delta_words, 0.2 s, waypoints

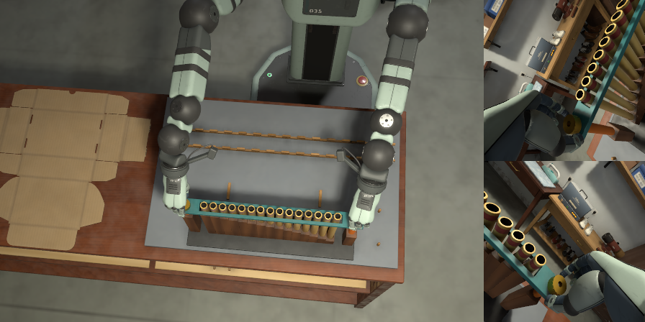R -212 1409 392, 1 100 -1, -13 -1 -99, 21, tips 13 16 105, 13 63 106, 5 36 61, -9 34 54. L 205 1407 351, 11 99 -4, 34 0 94, 20, tips 13 -16 104, 13 -62 106, 5 -36 59, -9 -34 53. Base. Camera 1664, -5 94 33, 100 5 0

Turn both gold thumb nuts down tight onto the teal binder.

R up 1 tipnear 1 ccw 23 tipleft 11 close 1t500500500i500500500m500501501r500500501 L away 1 tipaway 1 ccw 22 tipleft 10 open 1t500500500i500500500m500500503r500500502 B500500500
